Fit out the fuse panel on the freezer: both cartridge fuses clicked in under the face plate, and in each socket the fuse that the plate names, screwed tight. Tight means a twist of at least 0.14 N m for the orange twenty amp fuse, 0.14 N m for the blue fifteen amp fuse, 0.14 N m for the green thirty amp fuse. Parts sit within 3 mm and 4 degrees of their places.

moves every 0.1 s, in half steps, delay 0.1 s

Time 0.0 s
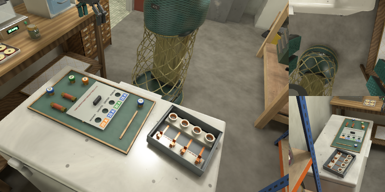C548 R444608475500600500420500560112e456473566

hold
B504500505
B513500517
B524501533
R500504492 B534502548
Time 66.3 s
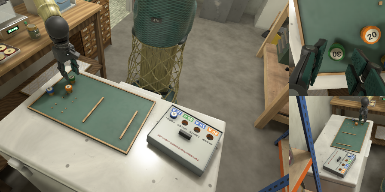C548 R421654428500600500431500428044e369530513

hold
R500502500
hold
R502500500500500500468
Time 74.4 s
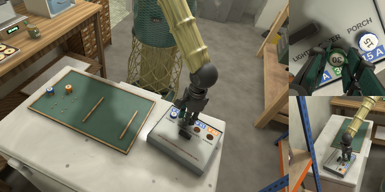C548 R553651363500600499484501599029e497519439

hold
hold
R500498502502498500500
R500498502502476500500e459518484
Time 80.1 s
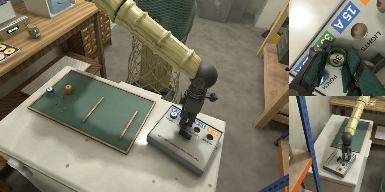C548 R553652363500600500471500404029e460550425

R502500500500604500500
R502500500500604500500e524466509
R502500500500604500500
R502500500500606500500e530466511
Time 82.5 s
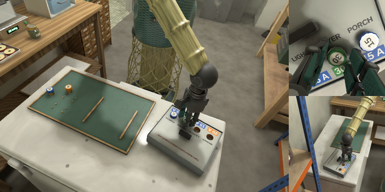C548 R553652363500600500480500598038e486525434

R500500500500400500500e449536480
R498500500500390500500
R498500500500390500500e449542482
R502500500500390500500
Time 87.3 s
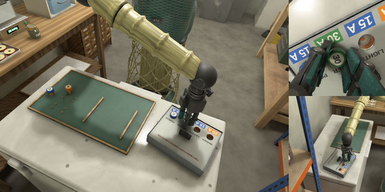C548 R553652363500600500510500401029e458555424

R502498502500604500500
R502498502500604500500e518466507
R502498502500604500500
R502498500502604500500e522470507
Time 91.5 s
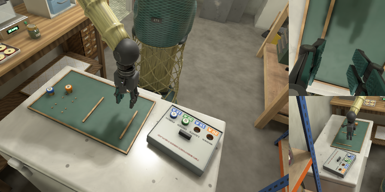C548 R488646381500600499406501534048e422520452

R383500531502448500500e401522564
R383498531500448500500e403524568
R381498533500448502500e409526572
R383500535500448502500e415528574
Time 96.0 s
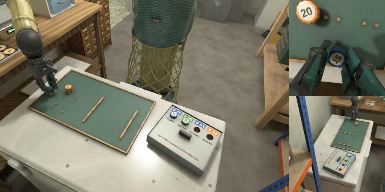C548 R402655405500600500446500416029e363548507

R528412493502486500500e506474508
R563430479502468500500
R599464468500450500500
R616486461500442500500e539478426
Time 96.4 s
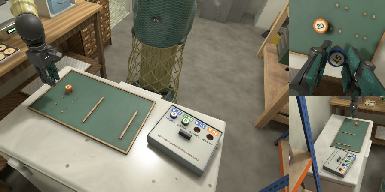C548 R411641402500600500461500408029e365542507

R621496463500440500500e541488420
R619500465500440500500e545492418
R619500465500440498500e547494420
R621500463500440498500e551498420
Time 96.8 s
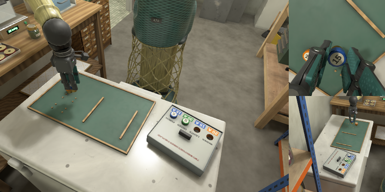C548 R437639394499600500506500400029e375538489

R621500463500438498500e555500420
R619500465500438498500e559502421
R619500465498440498500e561504423
R619500463498440498500e565510423
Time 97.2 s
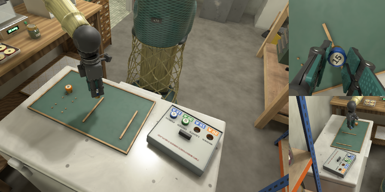C548 R463639386500600501551501414029e387537471

R619500463500440500500e567512425
R619500465500440500500e571516427
R619500465498440498500e573516431
R617500463498440498500e575518435
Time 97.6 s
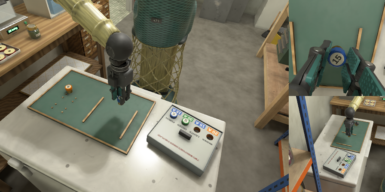C548 R489639378499600501584501446029e403540454

R617500463500440498500e579522437
R619500465500440498500e583526438
R619500465498440500500e588526442
R617500463498440500500e590526446
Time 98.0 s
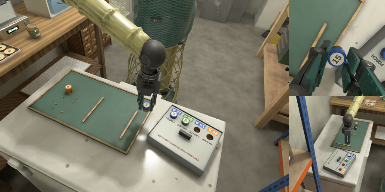C548 R515639370500600501599500489029e421545440

R617500463498440498500e592530450
R617500465498442498500e594530456
R615500465498442500500e598532460
R615500465498442500500e601532464
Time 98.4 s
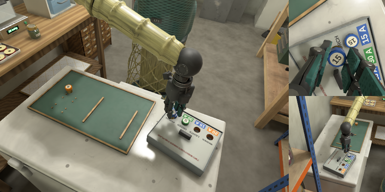C548 R541639362500600501594500534029e442551429

R609502465498444498500e599532470
R587514472498454498500e579532479
R561524481498468500500e561532483
R530526489498484500500
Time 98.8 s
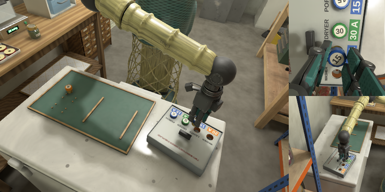C548 R562641356500600501574500567029e464558422

R508522496
R498512500500500498500
R498504500
hold
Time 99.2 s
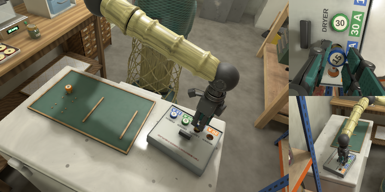C548 R565645355500600500571500571029e468562421

R500500500
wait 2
R498500500
R498500500
R498500502
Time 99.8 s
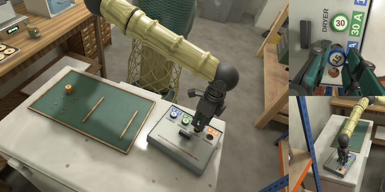C548 R565646355500600500571500570029e468562421

hold
hold
hold
R500512498
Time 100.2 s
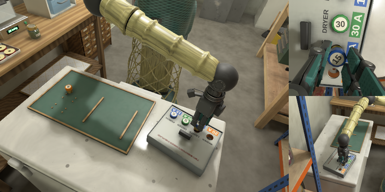C548 R564646355500600500571500570029e467562421

R500524498
R500526498
R500520500
R498514502
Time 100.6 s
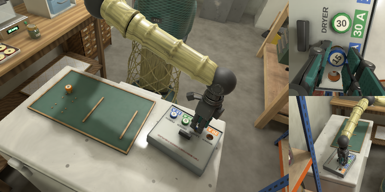C548 R565650355501600500571499570029e468564420

R496506500
hold
hold
R496506500500532502500e500502500
R496506500500568502500
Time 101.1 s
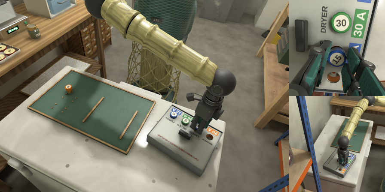C548 R565650355500600500571500570029e468564420

R496506500500590502500
R498506500500600502500e510480504
R498506500502604502500
R498506500502606502500e514480503
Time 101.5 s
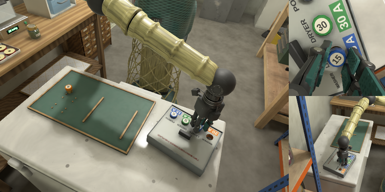C548 R565650355500600500599500516029e470561421

R498506500500606502500
R498506500500606502500e514474505
R498504500502606502500
R498504500502606502500e518472507
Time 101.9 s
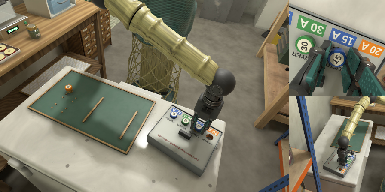C548 R565651355501600500580499440029e472555422

R498504500500606502500
R500504500502606502500e524470509
R500504500502606502500
R500504500502606502500e528472509
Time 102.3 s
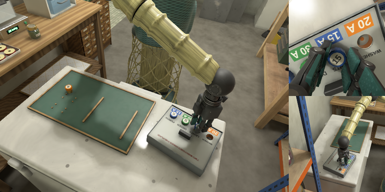C548 R564651355501600500512499401029e476549424

R500504500502608502500
R500504500502610500500e533468513
R500504500502610500500
R500504500502610500500e539470512
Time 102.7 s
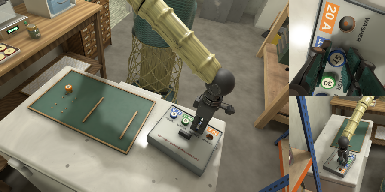C548 R564651355501600499435500424029e483541426

R502504500502610500500
R502502500502610500500e543470516
R502502502502612500500
R502502502502606500500e547474518
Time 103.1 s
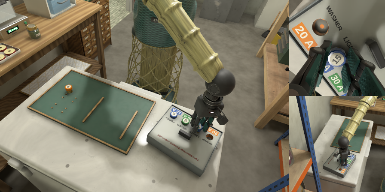C548 R564651355500600500400500498029e492534430

R502502502500594502500
R502502502500586502500e526490509
R502502502502584500500e508498502
R500502500502584500500e502504498
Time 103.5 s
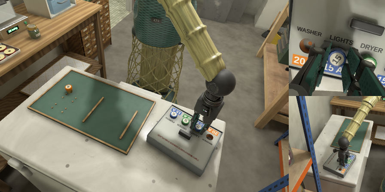C548 R564651355500600499425500567029e500529433

R500502502502580500500e502502500
R500502502502568500500e494506496
R502502502502550500500e488510493
R502502502502524500500
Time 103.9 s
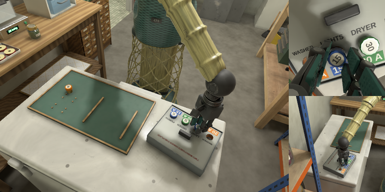C548 R564651355500600499475501597029e501529434

R502502502502506500514
hold
R500500500
hold
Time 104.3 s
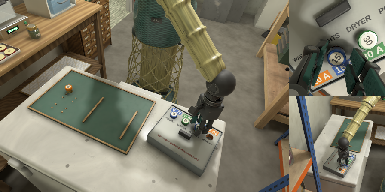C548 R565651355500600500486500599043e500530433

R498498500500486500500e478510491
R500498500500456500500e453526480
R500500500500428500500e449534478
R498502498498404500500
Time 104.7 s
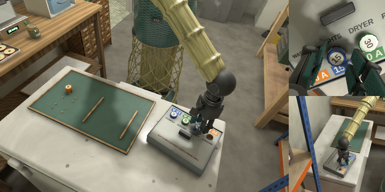C548 R564651355500600500471500596043e495532431

R500500500500390500500e455536482
R502498500500388500500
R500502500500390498500e461534486
R500500502500392500500e463536486
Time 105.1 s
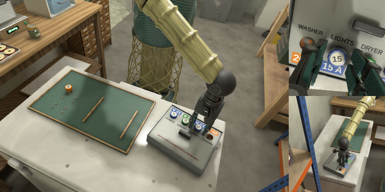C548 R564651355500600500412500547043e485540427

R500498500500392500500
R502500500500392500500e474534489
R500502500500396500500
R500500500500402500500
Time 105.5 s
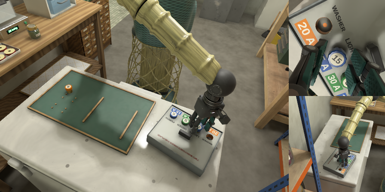C548 R565651355500600500406500466043e478547424

R500500502500408500500
R502500502500410498500
R500500500498404498500
R500500500498398500500e484528493
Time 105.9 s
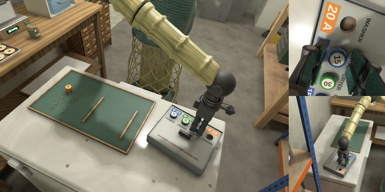C548 R565651355500600500452500412043e475552423

R500500500500396500500
R502500500500396500500e486532493
R500500500500396500500
R500500500500396500500e488526497
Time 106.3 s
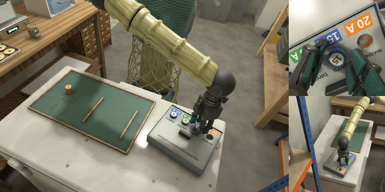C548 R565651355500600500529500404043e471558421

R500500500498396500500
R500500500498398500500e488524497
R502500502500400500500
R500502502500400500500e496524494
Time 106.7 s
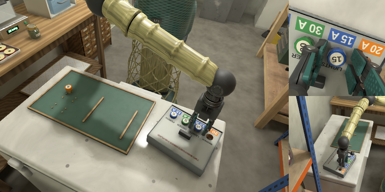C548 R565651355500600500588500453043e469563420

R500500500500400500500
R500500500500402500500e492520498
R502500500500402500500e492532496
R500500500500416500500e490534496
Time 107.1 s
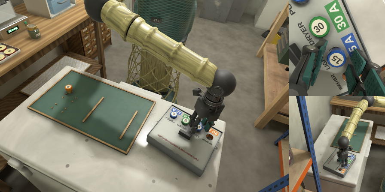C548 R565651355500600500596500527043e468568420

R500500500500436500500
R500500500500462500500
hold
hold
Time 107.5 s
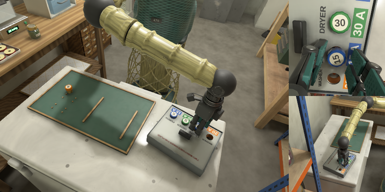C548 R565651355500600500571500570043e466572419

hold
R500498500500500500469
hold
hold
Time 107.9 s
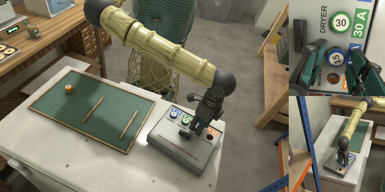C548 R565651355500600500571500571042e467572419

hold
R500500502500512500500
R500500502500544500500e498502500
R500502502500572500500
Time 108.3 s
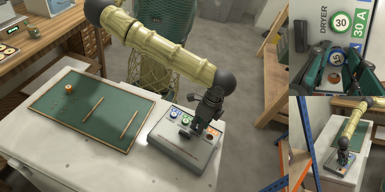C548 R565651355500600500573500568029e467572419

R500502502500590500500e502488502
R502502502500598500500
R502502502500600500500e504486502
R502500502500600500500
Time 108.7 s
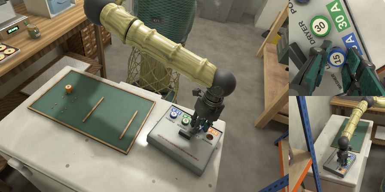C548 R565651355500600500599500511029e467569420

R502500502502600500500e506484502
R502500502500600500500
R502500502500600500500e504482504
R502500502500600500500
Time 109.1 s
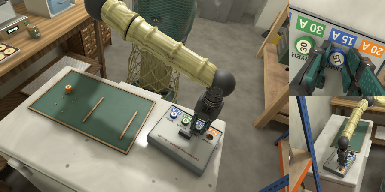C548 R565651355500600500579500439029e468565420

R502500502500600500500e510482502
R502500502502602500500
R502500500502604500500e512474505
R502500500500604500500e514476503
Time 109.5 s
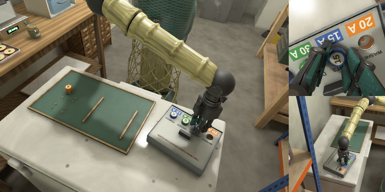C548 R564651355500600500514500401029e470561421

R502500500500604500500
R502500500502604500500e516474505
R502500500502604500500
R502500500502604500500e518474507
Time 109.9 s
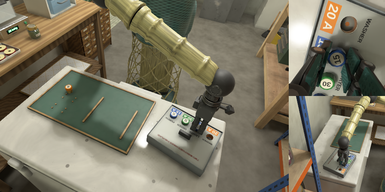C548 R564652355500600500439500421029e473555422

R502500500500606500500
R502500500500606500500e520474507
R500500500502604500500
R500500500500604500500e526470509
